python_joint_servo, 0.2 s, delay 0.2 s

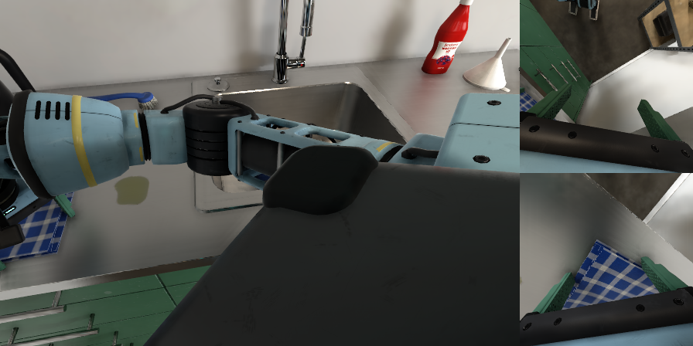R joints 96 12 -70 74 61 -95 54, 600 -54 188, 18 1 -98, -4 100 0, 110. L joints 4 129 36 106 128 -90 35, 417 345 441, 0 0 -100, 0 100 0, 110. Torso joints 437. Camera 142 -66 608, 39 -56 -73, -82 -57 0
right.servo_j([1.682, 0.212, -1.217, 1.291, 1.064, -1.655, 0.938])
right.gripper.move(0.110)
left.servo_j([0.063, 2.244, 0.633, 1.855, 2.227, -1.565, 0.611])
left.gripper.move(0.110)
torso.move(0.437)

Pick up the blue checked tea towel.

right.servo_j([1.672, 0.211, -1.221, 1.285, 1.057, -1.645, 0.935])
left.servo_j([0.062, 2.244, 0.633, 1.854, 2.227, -1.565, 0.610])
